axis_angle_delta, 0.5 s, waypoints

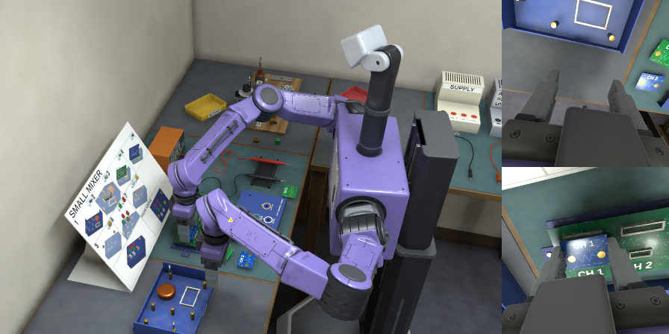R 524 99 38, 0 0 -100, -15 -99 0, 55. L 413 317 131, 0 0 -100, -14 -99 0, 66. Base. Camera 276 1250 1246, 5 -77 -64, -100 -9 3

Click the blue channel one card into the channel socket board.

right position: 0.0 0.0 -1.7; rotation: -0.45 0.89 0.05 0.1; gripper: 4.4
left position: 0.1 0.0 0.0; rotation: -0.14 0.99 -0.02 0.1
base: 0.0 0.0 0.0
